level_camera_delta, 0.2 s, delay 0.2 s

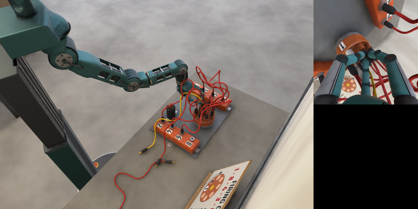R 162 1036 868, 67 68 -30, 66 -73 -19, 12, tips 0 -12 152, 14 8 152, -12 7 151. Base. Camera 1180, -6 77 64, 100 8 0

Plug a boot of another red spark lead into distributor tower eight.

R507489500507507497511t500491500i505504500m494503500 B500500500
